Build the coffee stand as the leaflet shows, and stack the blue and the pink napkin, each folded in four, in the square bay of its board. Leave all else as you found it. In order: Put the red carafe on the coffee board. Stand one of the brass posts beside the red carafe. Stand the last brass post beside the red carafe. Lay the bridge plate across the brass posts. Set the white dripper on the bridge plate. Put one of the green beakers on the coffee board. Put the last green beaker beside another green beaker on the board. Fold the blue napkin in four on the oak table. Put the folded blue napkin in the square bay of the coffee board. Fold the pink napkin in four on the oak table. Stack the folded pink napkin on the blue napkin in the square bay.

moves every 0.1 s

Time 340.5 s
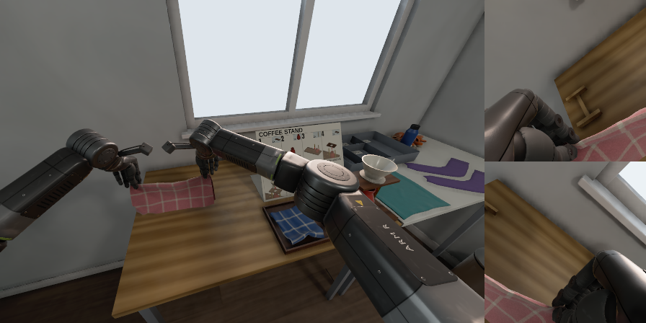C534 R467602381500600500472500596000t514538625i521549625m504548625r488547622l472549609e541561316 L412602365500600499529500404000t514460625i524451625m504450627r487453621l472451609e387575273

hold
hold
L501499498
hold
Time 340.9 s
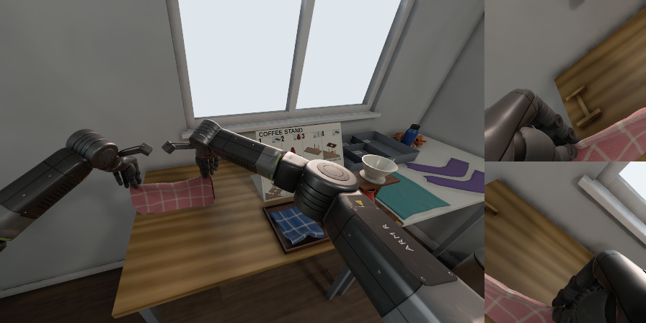C534 R467602381500600500472500596000t514538625i521549625m504548625r488547622l472549609e541561315 L412602365500600500529500404000t514460625i524451625m504450627r487453621l472451609e387575273

hold
hold
hold
hold
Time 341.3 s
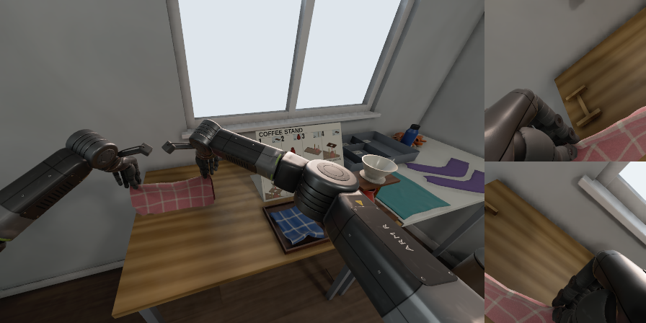C534 R467602381500600500472500596000t514538625i521549625m504548625r488547622l472549609e541561315 L412602365500600500529500404000t514460625i524451625m504450627r487453621l472451609e386575272

hold
hold
hold
hold
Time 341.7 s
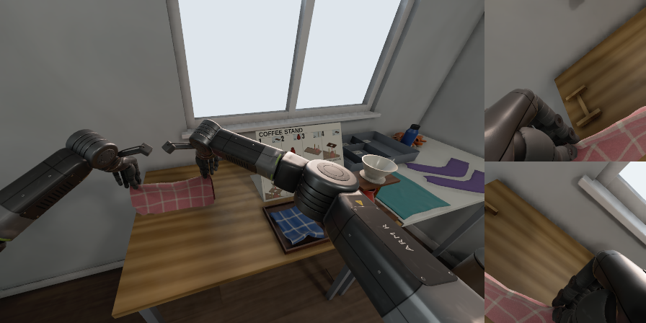C534 R467602381500600500472500596000t514538625i521549625m504548625r488547622l472549609e541561315 L412602365500600500529500404000t514460625i524451625m504450627r487453621l472451609e386575272

hold
hold
hold
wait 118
R503504495 L502505494
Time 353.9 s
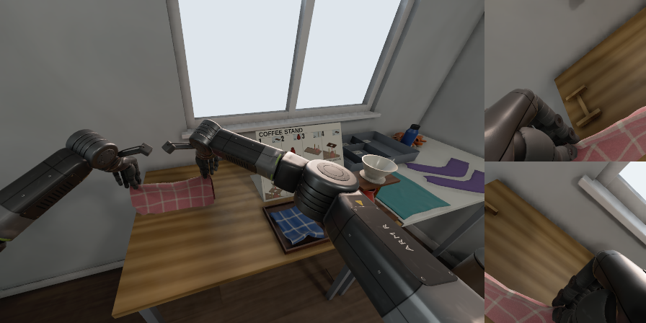C534 R467602381500600500472500596000t515538625i521549625m504548625r488547622l472549609e541561315 L412602365500600500529500404000t514460625i524451625m504450627r487453621l472451609e386575272

R506511489501500500500 L504512488501500500500
R509521480503500500500 L506521479503500501500
R511526472506500502500 L508524472506500502500
R512529466509500503500 L510528466509500503500
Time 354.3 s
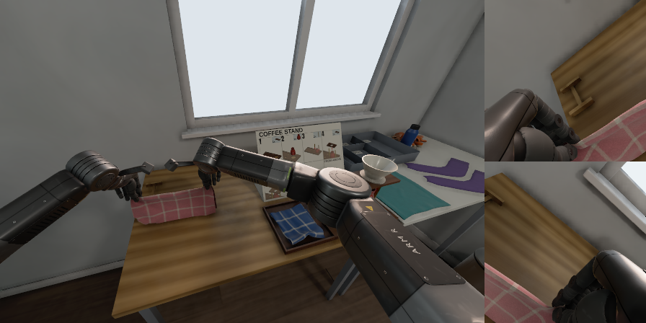C534 R470611373499600506472494596000t515538625i521549625m504547625r488547622l472549609e550566316 L414611356498600505529506404000t514460625i524451625m504450626r487453621l472451609e382580266

R512530463510500503500e534521498 L512529463511500503500
R512529463510500503500e527520497 L512529463511500503500
R511528464510500503500e523521495 L511529464510500503500
R511527465510500503500e519523494 L511527465509500503500
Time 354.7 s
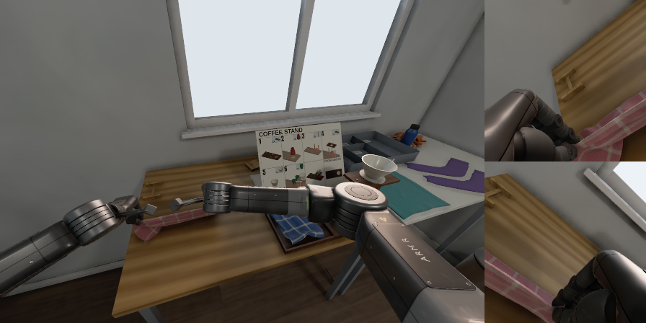C534 R473621361495598519472480594000t515538625i521549625m504547625r488547622l472549609e562574315 L418621344494598519528520406000t514460625i523451625m504450626r487453621l472451609e376586252

R511526465509499503500e516523493 L511526465509500503500
R511525466508500502500e513523492 L511525466509500503500
R511524466508500502500e510522492 L511524466508500503500
R510521468506500502500e508519493 L511520468506500502500
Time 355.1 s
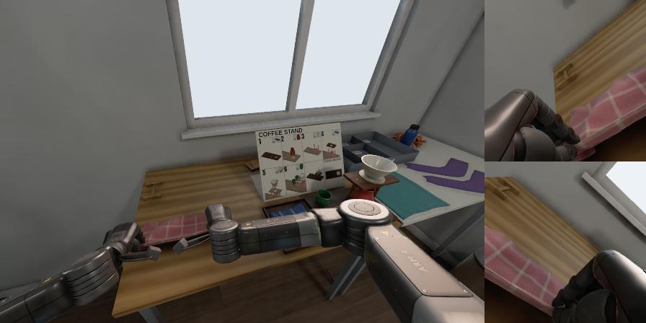C534 R478633346491594533473466590000t514538625i521549625m504547625r488547622l472549609e567584313 L422633330490594532527534410000t514460625i523451625m504450626r487453621l472451609e374591241

R510517470504500501500 L509516470504500501500
R508511474503500501500 L508511474503500501500
R508508477 L507508476e498500490
R507505481 L507505480
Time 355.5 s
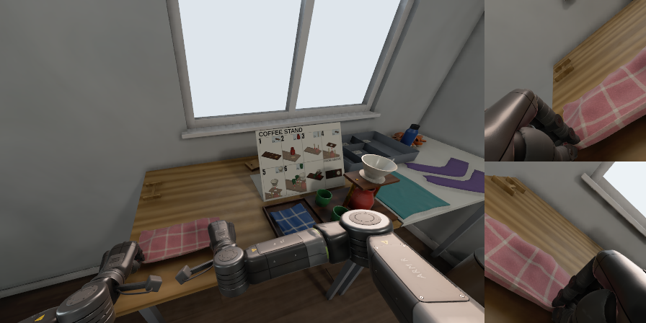C534 R481637336490593536473463589000t514538625i521549625m504547625r488547622l472549609e570590310 L425637319489593535527537411000t514460625i523451625m504450626r487453621l472451609e373593235

R505503486 L505502486
R503502492 L504501492
hold
hold
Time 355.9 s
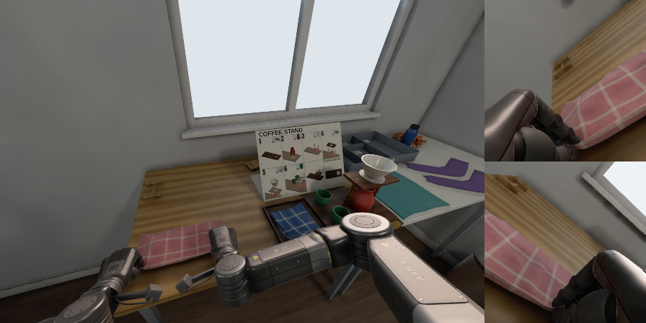C534 R482638334490593536473463589000t514538625i521549625m504547625r488547622l472549609e571591309 L426638317489593535527537411000t514460625i523451625m504450626r487453621l472451609e373593234

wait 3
L501499500
hold
hold
Rt503526488i499486494m501496497r500502500l500503501 Lt504474488i496512494m500507495r500498501l500498500
Rt502508496i500504501m500509500r499510501l498511502 L501498500t502493496i498499499m499493499r500492501l498490501
Rt501486500i502519501m500521501r499521501l499523501 Lt502515500i500479502m500480500r498476501l499478501
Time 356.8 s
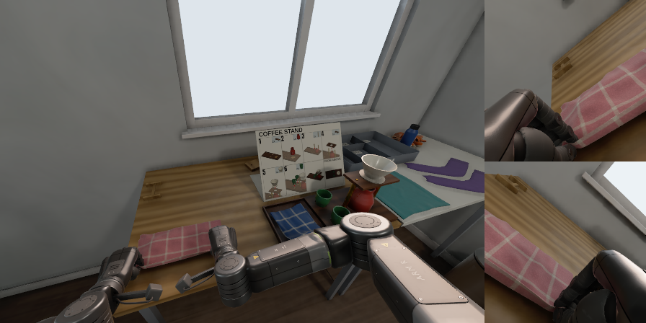C534 R482638334490593536473463589000t513538624i518550625m504550625r487550622l471553610e571591309 L426638317489593535527537411000t513459624i521449626m503448626r487450622l471448610e373593234

Rt502479500i502523501m500525501r500523500l500524500 Lt502524501i500478501m501478500r500477500l500477500
Rt501477501i502523499m500518500r501515499l502515499 Lt501526501i499481500m501484499
Rt500488500i501513499m500510500r501509499l502507499 Lt500513500i499489498m500490499r502491499l501491499
Rt500493500r500506499l501504499 Ll501495499
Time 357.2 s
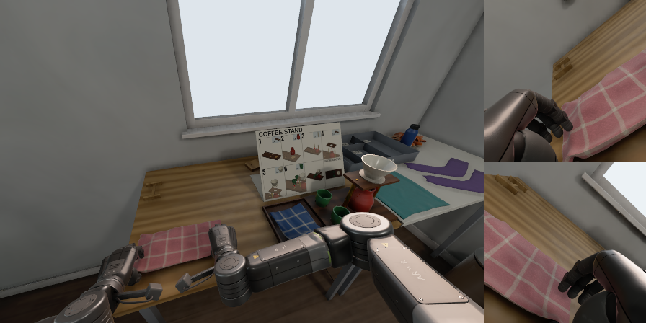C534 R481638334490593536473463589039t515521624i521575626m504574625r488573622l472575610e571591310 L426638317489593535527537411040t515481624i521426626m504426625r487427622l471424610e373593234

R501500499t500494500m500502500r500504500 Lt500503500
Rt500493501 Lt500503500
hold
Rt500494501 Lt500504500i500501500
Rt500494500
Rt500493500 L501499499
R501500499 Lt500504501
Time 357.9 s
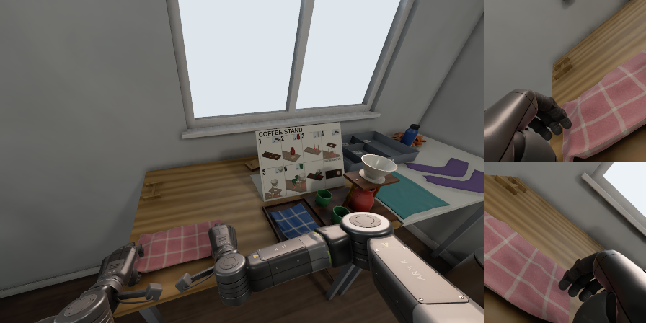C534 R481638334490593536473463589043t515518624i521577626m504576625r488577622l472578609e570591310 L426638317489593535527537411043t515482624i521424625m504423625r488424621l472421609e373593234

R502498497 L501496498
R503494494 L502493495
R501487492500496499500e502490503 L501484494499501500500
R496477492499490498500t500501500e505480507 L497474494497503500500t500499500
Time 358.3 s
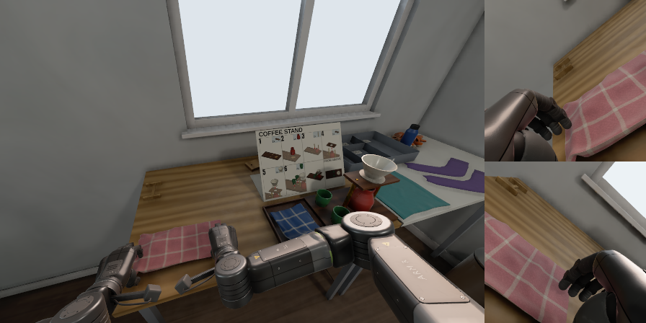C534 R482635332490593535472463589049t515512624i521577626m504576625r488577622l472578609e571590310 L427635315489593535526536411047t515485625i521424625m504423625r488424621l472421609e372592233

R492475495498484496500t500504500 L489466500494506499500t500498500
R489478500497481495500 L480462507490509499500
R488483503497480495500t500503500 L474459513487511499500
R488486504497481496500t500502500 L472458516486512498500
